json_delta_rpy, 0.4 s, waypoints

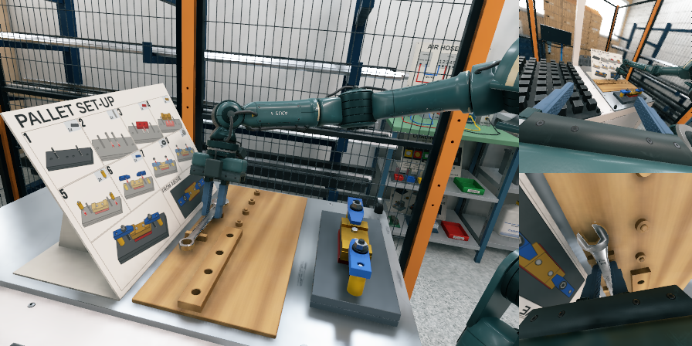R 523 -518 29, 22 23 -95, -75 67 -1, 18. L 439 278 287, 31 -95 -7, -95 -31 3, 110. Base. Camera 751 78 376, -46 -81 -37, -88 46 8

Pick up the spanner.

{"right": {"position": {"x": -3.2, "y": 13.8, "z": 34.8}, "grip": 0.09}, "base": {"forward": 0.3, "left": 0.0, "turn_left": 0.0}}
